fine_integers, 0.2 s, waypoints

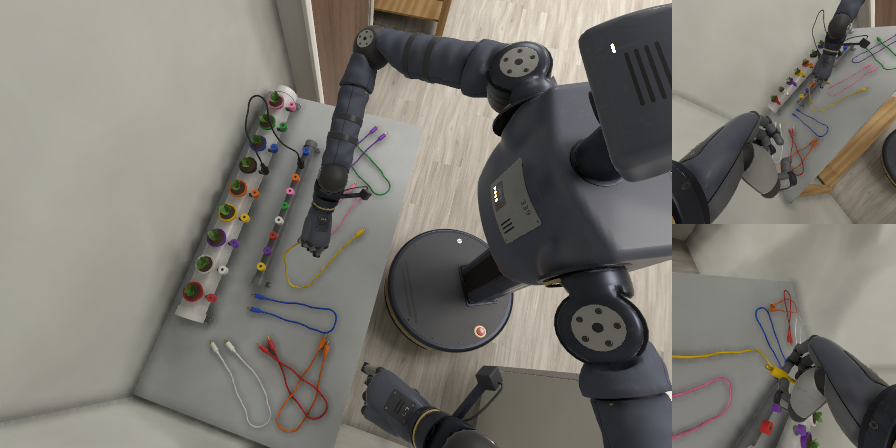R 521 -73 136, 46 -3 -88, 6 100 0, 1, tips 17 35 105, 19 56 108, 7 45 63, -10 43 56, -22 41 51. L 381 282 401, 0 0 -100, -77 64 0, 11, tips 17 -29 106, 17 -66 108, 6 -43 74, -10 -40 66, -22 -39 60. Base. Camera 429 223 1106, 2 -33 -94, -99 11 -5
52087,-7348,13573,770,26563,-176,73,1733,3501,10539,1859,5624,10804,674,4523,6264,-991,4305,5566,-2174,4110,5063,38084,28185,40132,-13286,28464,-12,1108,1727,-2860,10631,1738,-6590,10759,623,-4347,7424,-994,-4002,6561,-2166,-3904,5981,0,0,0

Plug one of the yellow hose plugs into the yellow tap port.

54425,-6299,14749,1618,25002,-595,0,1975,5249,9512,2274,3884,9605,677,4487,6301,-1023,4245,5575,-2113,4063,5103,38089,28166,40130,-13276,28446,-15,1114,1729,-2851,10633,1728,-6618,10757,643,-4337,7473,-997,-4007,6569,-2143,-3904,6006,-6,0,-1
